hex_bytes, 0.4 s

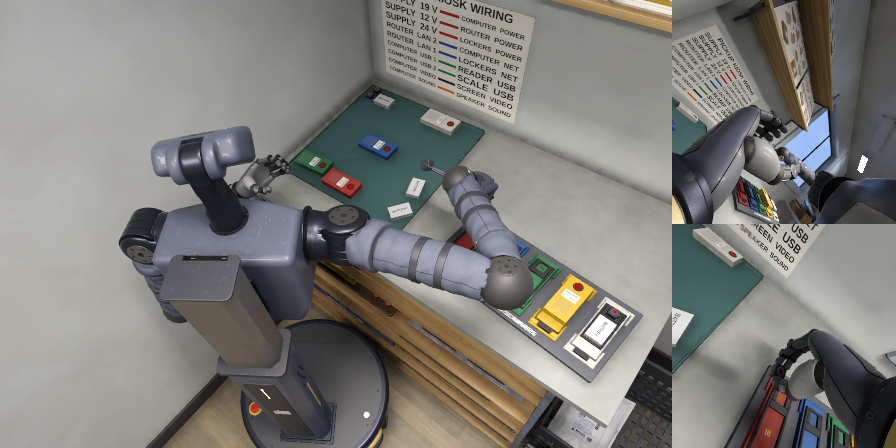R 211 1063 805, 0 100 1, 67 0 74, 17, tips 16 30 124, 24 62 125, 6 62 125, -10 43 56, -22 42 51. L -284 873 791, 72 -38 -59, -48 34 -81, 52, tips 15 -14 124, 21 -80 125, 4 -80 125, -12 -81 122, -27 -83 109. Base. Camera 1154, -12 80 58, 99 15 0

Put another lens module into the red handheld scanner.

5D371C8E3809803918FA380080080080080080080080080080080080080080080080080080080080080075C800800800800800800800800800800800800800800800800800800
